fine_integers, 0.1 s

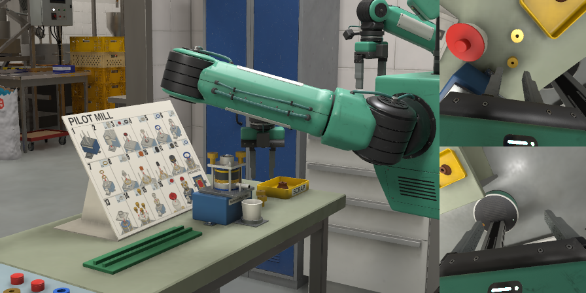R 417 -285 304, -1 -1 -100, 0 -100 1, 110. L 487 119 87, -1 0 -100, -74 -68 1, 35. Camera -549 1366 440, 68 -71 -17, -72 -69 0
41735,-28475,30373,31364,5,-120,11000,48700,11947,8729,28696,-12631,-83,3535

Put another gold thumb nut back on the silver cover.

41742,-28447,30375,31361,6,-121,11000,48668,11897,5850,29412,-10855,-96,3535
